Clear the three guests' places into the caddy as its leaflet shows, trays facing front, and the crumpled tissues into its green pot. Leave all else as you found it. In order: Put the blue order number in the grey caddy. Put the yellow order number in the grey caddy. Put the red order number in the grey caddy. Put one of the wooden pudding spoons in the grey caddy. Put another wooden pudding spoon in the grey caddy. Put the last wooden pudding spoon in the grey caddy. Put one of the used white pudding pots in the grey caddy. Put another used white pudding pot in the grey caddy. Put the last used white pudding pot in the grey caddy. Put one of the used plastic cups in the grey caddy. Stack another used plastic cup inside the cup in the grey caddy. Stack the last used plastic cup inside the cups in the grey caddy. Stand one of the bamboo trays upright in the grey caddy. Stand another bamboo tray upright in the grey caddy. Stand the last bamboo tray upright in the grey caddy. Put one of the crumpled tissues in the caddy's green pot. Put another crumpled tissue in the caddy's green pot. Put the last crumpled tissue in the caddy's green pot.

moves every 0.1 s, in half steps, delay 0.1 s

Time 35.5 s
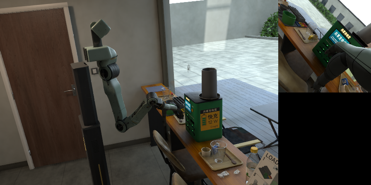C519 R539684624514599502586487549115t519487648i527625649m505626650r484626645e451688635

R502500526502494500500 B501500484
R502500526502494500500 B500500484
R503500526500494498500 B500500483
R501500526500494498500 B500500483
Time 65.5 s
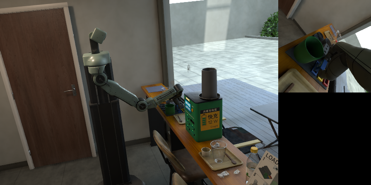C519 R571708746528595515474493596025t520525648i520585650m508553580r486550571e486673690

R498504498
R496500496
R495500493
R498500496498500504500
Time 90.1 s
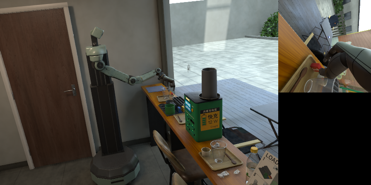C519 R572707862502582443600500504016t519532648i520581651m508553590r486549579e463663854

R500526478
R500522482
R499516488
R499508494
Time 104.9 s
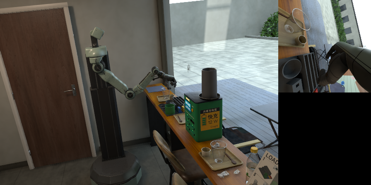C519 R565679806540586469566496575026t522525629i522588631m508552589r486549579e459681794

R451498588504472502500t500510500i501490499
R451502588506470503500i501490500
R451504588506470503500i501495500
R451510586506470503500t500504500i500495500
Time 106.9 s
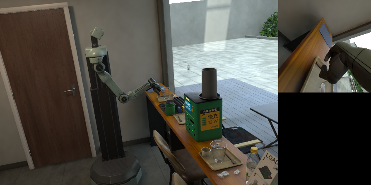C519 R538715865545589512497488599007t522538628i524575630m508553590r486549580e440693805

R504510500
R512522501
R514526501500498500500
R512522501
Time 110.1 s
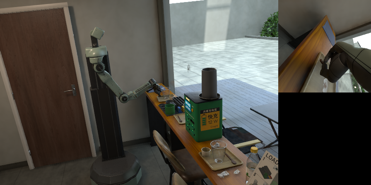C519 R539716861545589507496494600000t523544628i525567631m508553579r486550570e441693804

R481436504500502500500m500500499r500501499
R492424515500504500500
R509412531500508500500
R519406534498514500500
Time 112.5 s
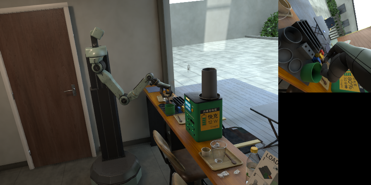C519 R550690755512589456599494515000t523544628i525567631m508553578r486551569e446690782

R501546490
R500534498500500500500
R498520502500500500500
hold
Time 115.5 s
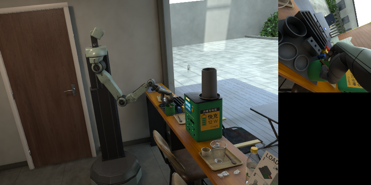C519 R550703754511590458599494513008t522537629i524576631m508552589r487548579e441693782

hold
R500484496506498501500t500500499i500499499
R501472490512498503500t500503499i500497499m500501499r500500499
R502476482520498504500t500500499i500499500m500501501r500500501
R502484476528498505500t500502499i500498499m500500499r500500499
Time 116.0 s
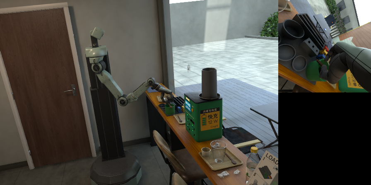C519 R551699751510595469599495514006t522538628i524574630m508553589r487548580e444691779

R503488470534498505500t501504499i501496499m500500496r500500497
R503488466538496506500t500500501i500500501m500500501r500500501
R504486464541494508500i500502501r500500502
R506486462545494508500m500500503r500500502
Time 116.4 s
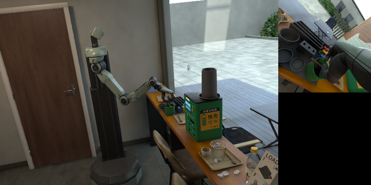C519 R551696746505600499599496516006t522539629i524574631m508552589r487548580e450684768

R506486464544496506500
R503488466540496506500
R503492472536496506500
R502498478530498503500
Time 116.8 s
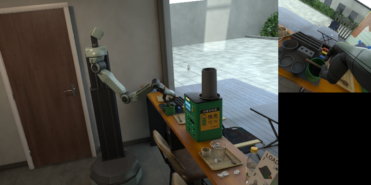C519 R552694741500597525598496518006t522538629i524575631m508552590r487548580e455676755

R501512488522500502500
R500524498514500501500
R502518504
R500506502
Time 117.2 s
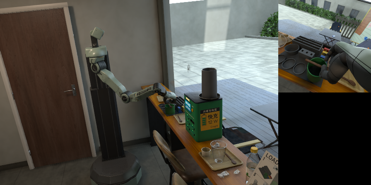C519 R552698740498593536598495518006t522538629i524575631m508552590r487548580e455675752

R498500500500500500500
hold
R500502500
R500510504500502500500
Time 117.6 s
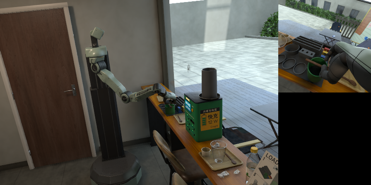C519 R552698740498593536598495518006t522538629i524575631m508552590r487548580e455675752

R497520508500504500500
R497524508502504500500
R497522508502504500500
R499518506
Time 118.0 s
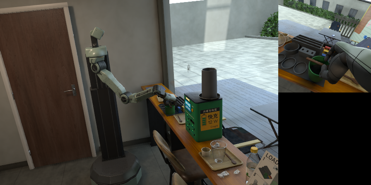C519 R552702741499593537599495515006t522538629i524575631m508552590r487548580e453677754

R499514506
hold
hold
hold
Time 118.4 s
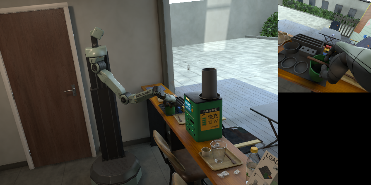C519 R552704742499593537599495515006t522538629i524575631m508552590r487548580e452678755

hold
R500500500t500503500i500498500
Rt500506500i500495500
hold
Ri500495500
Rt500502500i501495500
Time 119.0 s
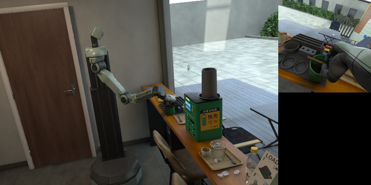C519 R552704742499593537599495515000t522544629i524570631m508552589r487548580e452678755

Rt500503500i501495500
Rt500499500i500499500
Rt500501498i500498498m500500499r500500499
Rt500503497i500497497m500500496r500500496
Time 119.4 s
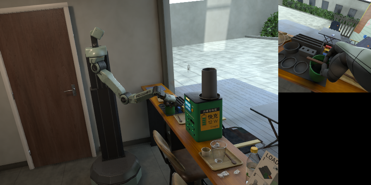C519 R552704742499593537599495515000t522543629i525568631m508552589r487548580e452678755

hold
Ri501496498m500500496r500500496
Rt501504499i501496499m500500496r500500497
Rm500500496r500500497
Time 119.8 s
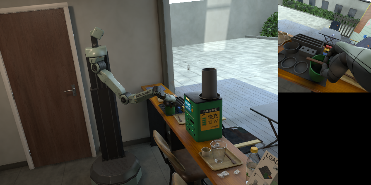C519 R552704742499593537599495515000t522543628i525567630m508552585r487548575e452678755

R500498500t500502499i500498499m500500496r500501497
R500484500
R500468500m500501500r500501499
R500452500498500500500t501503499m500500501r500501500
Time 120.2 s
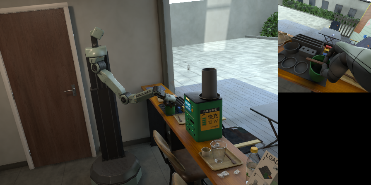C519 R552702742499593537599495515000t522543629i525567631m508553580r487549572e453677754

R500446502496500500500
R503446506488500499500
R505454515478500498500
R508468521470500495500i501497499r500500501
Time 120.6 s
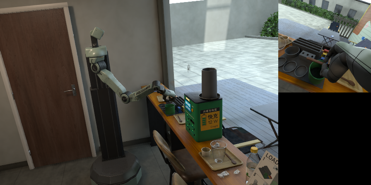C519 R552689743501596528599495515000t522544629i524568631m508553581r487550572e456676756

R510482525466500495500
R511486527462500494500t501504498i501496498m500500499r500500499
R511488527458500494500m500501498r500500498
R511490527456502494500r500501497
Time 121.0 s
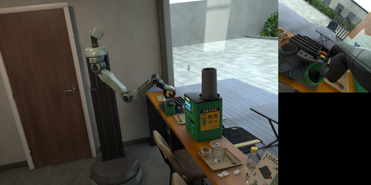C519 R555686748506600499599494516000t523543629i525567631m508553580r487550571e457679765

R511490529456502494500m500501498
R511490529457500492500
R511492527457500492500
R511492527456500494500
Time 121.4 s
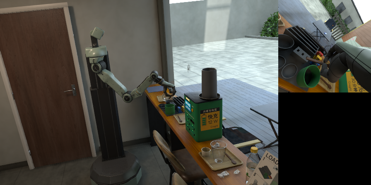C519 R558684752511594467598494517000t523543629i525567631m508554579r486551570e456683777

R511492529456502494500
R511492529457502492500
R511494527457500492500
R512494525456500494500
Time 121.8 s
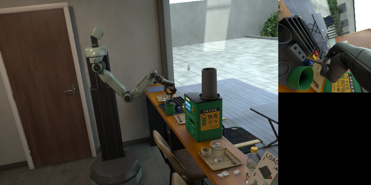C519 R561681757516577438598494518000t523543629i525567631m508554578r486551570e453686787

R510496523458502494500
R510496521462500494500
R510498521466500495500
R508502519470500495500
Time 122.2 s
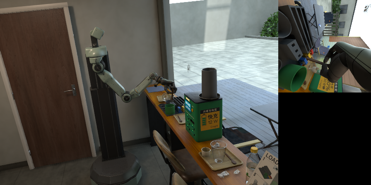C519 R563679761518556419598496519000t523543629i525567631m508554578r486551570e449688795

R508506517472500495500
R507520513478500496500
R503532508484500496500
R502534504490500497500
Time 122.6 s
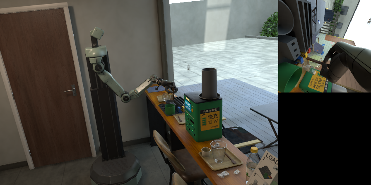C519 R564682764519542411598496519000t523543629i525567631m508554578r486551570e446690798

R500530500
R498518498
hold
R500500500
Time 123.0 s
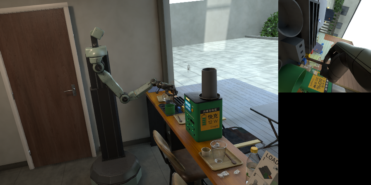C519 R565687764519539410598496519000t523543629i525567631m508554578r486551570e444691797

hold
R500500500
R498506500498496500500
R498514502498492498500
R498516502498492498500
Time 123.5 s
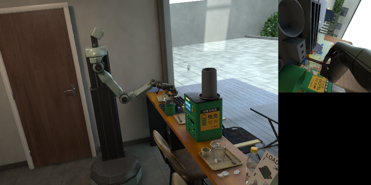C519 R565689764523538410597495523000t523543629i525567631m508554578r486551570e442693797

R498514500498492498500
R498514500
R500514500
R500516500
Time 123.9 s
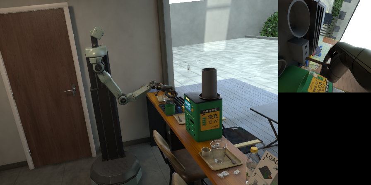C519 R565692764526537411597494525000t523543629i525567631m508554578r486551570e440694796

R500518500
R498512500
hold
hold
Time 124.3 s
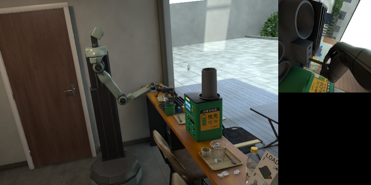C519 R564694764526537411597494525000t523543629i525567631m508554578r486551570e439694796

hold
R502510500500500502500
R502522500
R500526500
R498528500
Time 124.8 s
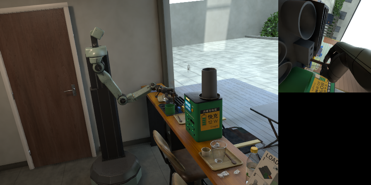C519 R565697764525537411597495525000t523543629i525567631m508554578r486551570e438695796

R500528500
R500528500
R500516500
hold
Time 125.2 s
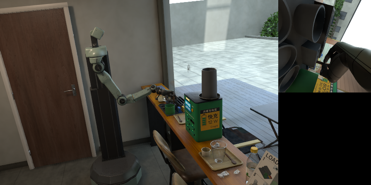C519 R565703764525537411597495525000t523543629i525567631m508554578r486551570e437695796

hold
Rt501503499
Rt500501500i500499500
Rt500499500i500501500
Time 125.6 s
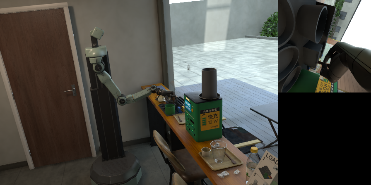C519 R565703764525537411597495525000t523543629i525567631m508554578r486551570e437695796

hold
Rt500498500i500502500
Rt500496500i499505500m500499505r500499504
Rt500496500i499506500m500499507r500499506
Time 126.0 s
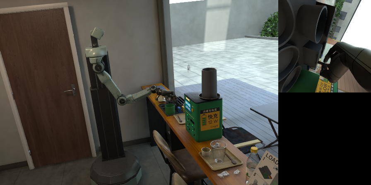C519 R565703764525537411597495525003t523540629i525571631m508553581r487550572e437695796

Rm500500507r500498508
Rm500500506
Rr500499504
hold
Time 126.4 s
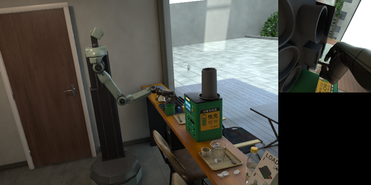C519 R565703764525537411597495525006t523538629i524574631m508553589r487549579e437695796

Rm500500501
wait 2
R495484512504500500500
R492468521508500503500
R494456518516502504500
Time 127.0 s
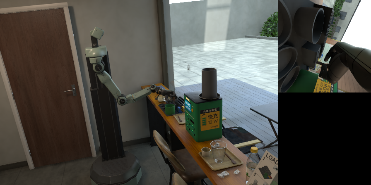C519 R564700766525540412597495526006t523538629i524574631m508553589r487549580e437695797

R495448510523504506500
R496442502529506509500
R497442494533506509500
R498446478535506510500
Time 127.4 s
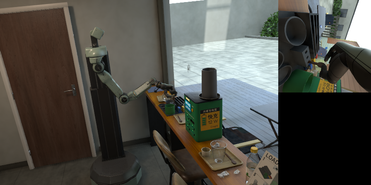C519 R562689767520559422598496521006t523538629i524574631m508553589r487549580e445691796

R498456462537508510500
R499472450537508510500
R500486444535506510500
R501494448531506509500
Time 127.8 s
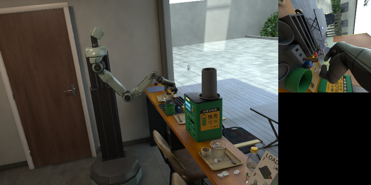C519 R562683758511579440599498516006t523538629i524574631m508553589r487549580e455684788

R501496454525504507500
R500498462520504504500
R499500470516504504500
R500498484
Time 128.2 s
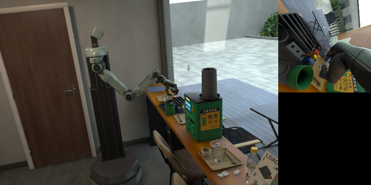C519 R562683750506589454599500512006t523538629i524574631m508553589r487549580e460680780

hold
R500500500500500500500
hold
B501500500
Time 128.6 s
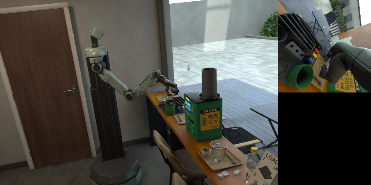C519 R562683750506589454599500512006t523538629i524574631m508553589r487549580e460680780

B508500500
B520500500
B533500501
B543500501
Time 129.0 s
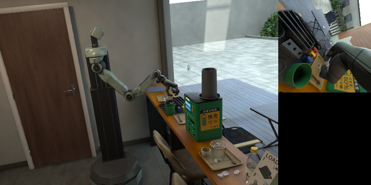C519 R564683740506589454599500512006t523538629i524574631m508553589r487549580e461680771

B548500501
B547500501
B541500501
B531500501
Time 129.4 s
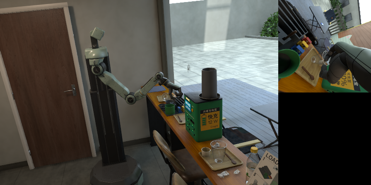C519 R567683721506589455599500512006t523538629i524574631m508553589r487549580e465680752

B518500500
hold
hold
hold
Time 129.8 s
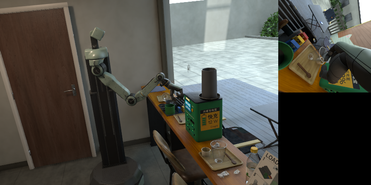C519 R568683718506589454599500513006t523538629i524574631m508553589r487549580e466680747

hold
hold
hold
hold
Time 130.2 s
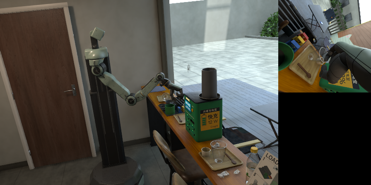C519 R568683717506589454599500512006t523538629i524574631m508553589r487549580e466680747

hold
R499500494506502501500
R500502484514502503500
R500504476521502506500
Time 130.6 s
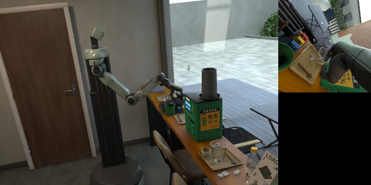C519 R567684716504591459599500512006t523538629i524574631m508553589r487549580e466679745

R501504472525504507500
R499506468529506507500
R496510461533506507500
R495516453537506510500
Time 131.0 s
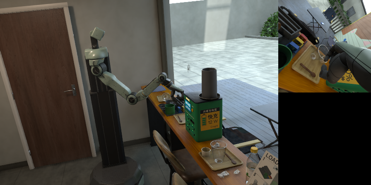C519 R567686710498598480600504508006t523538629i524574631m508553589r487549580e469673736

R493522449539506510500
R496540455541506510500
R499558466541508510500
R503566472537508508500
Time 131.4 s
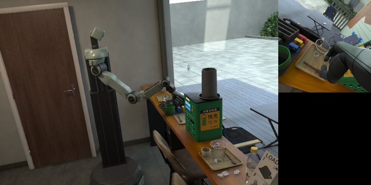C519 R566695702488599511599511506006t523538629i524574631m508553589r487549580e471667724

R502568478533506507500
R503568488527504507500
R502564496522504504500
R502556504512504501500
